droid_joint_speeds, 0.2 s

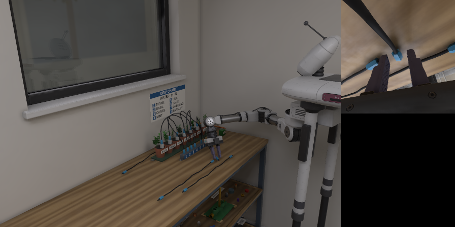R joints 36 87 -94 96 111 -93 76, 666 139 883, -41 11 -90, -26 -97 0, 29. Torso joints 648. Base. Camera -434 1386 1660, 75 -60 -28, -63 -77 -3

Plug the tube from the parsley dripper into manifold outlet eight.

[0.00, -0.02, -0.01, -0.02, -0.02, 0.01, 0.00, 0.74, 0.000, 0.000, 0.000, 0.00]
